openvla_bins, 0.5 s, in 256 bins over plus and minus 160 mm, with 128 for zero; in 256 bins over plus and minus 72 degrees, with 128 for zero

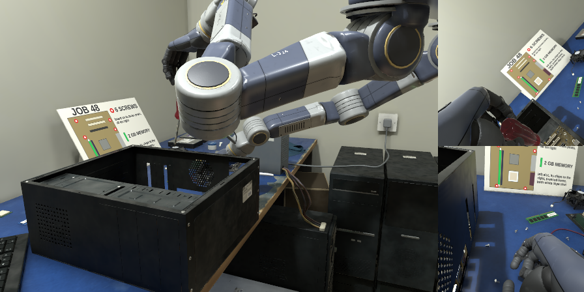R -44 128 1070, -33 94 -8, -66 -17 73, 8, tips 18 30 106, 18 63 108, 6 44 74, -10 40 66, -21 39 60. L -79 -154 840, -20 90 38, 72 40 -57, 23, tips 16 -29 124, 19 -69 125, 4 -67 125, -13 -62 121, -28 -65 109. Base. Camera 411, -2 -97 -24

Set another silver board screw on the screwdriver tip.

118 158 127 128 128 128 22 128 128 128 128 128 128 128 128 128 128 128 128 128 128 128 128 128 128 128 128 128 23 128 128 128 128 128 128 128 128 128 128 128 128 128 128 128 128 128 128
